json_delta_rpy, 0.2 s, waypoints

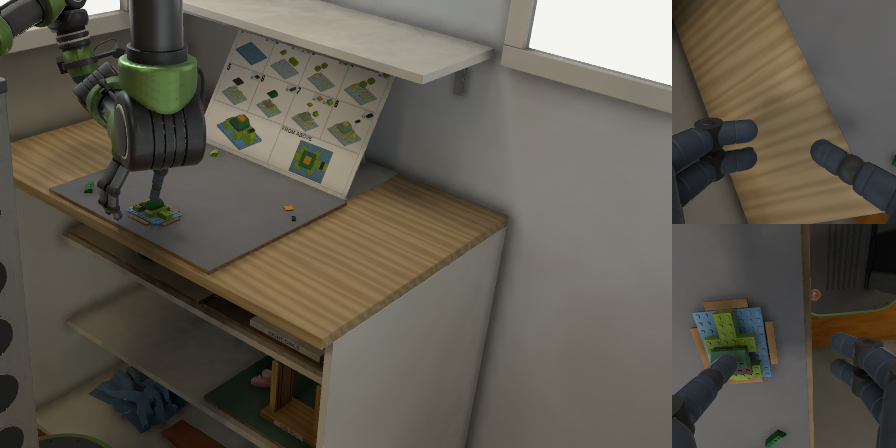R 283 65 54, 0 9 -100, -100 0 0, 75, tips 0 -47 147, 12 45 147, -12 45 147. L 401 311 141, 45 21 -87, -47 -77 -43, 38, tips 0 28 130, 12 -27 131, -12 -27 130. Base. Camera -642 -1063 779, 71 53 -46, 62 -78 8

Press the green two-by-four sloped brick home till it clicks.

{"right": {"position": {"x": 9.1, "y": 0.1, "z": 16.0}, "rotation": {"roll": 0.0, "pitch": 0.9, "yaw": 0.1}, "thumb": {"thumb_x": 0.0, "thumb_y": 0.1, "thumb_z": -0.6}, "index": {"index_x": 0.0, "index_y": -0.1, "index_z": 0.1}, "middle": {"middle_x": 0.0, "middle_y": -0.1, "middle_z": 0.1}}, "left": {"position": {"x": 0.0, "y": 0.0, "z": 0.2}, "thumb": {"thumb_x": 0.0, "thumb_y": 0.3, "thumb_z": -0.2}, "index": {"index_x": 0.0, "index_y": 0.1, "index_z": 0.0}, "middle": {"middle_x": 0.0, "middle_y": 0.1, "middle_z": 0.0}}, "base": {"forward": -0.1, "left": -0.1, "turn_left": 0.0}}
